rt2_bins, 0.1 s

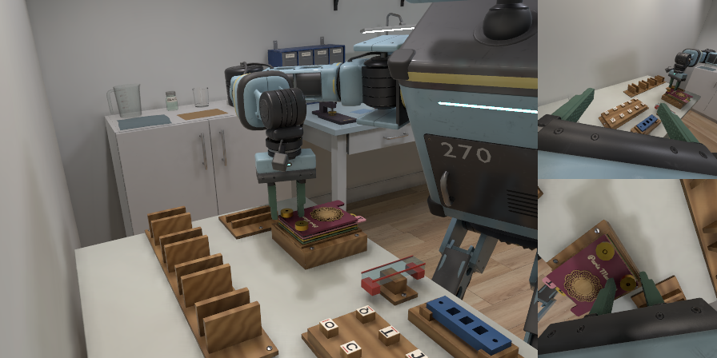R 356 -300 77, -1 0 -100, 76 -65 0, 42. L 433 292 285, 47 -87 -13, -88 -45 -17, 110. Base. Camera 964 250 451, -67 -66 -35, -68 73 -6

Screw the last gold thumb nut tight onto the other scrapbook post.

0 128 128 127 128 127 171 157 128 128 128 128 128 128 0 128 128 128
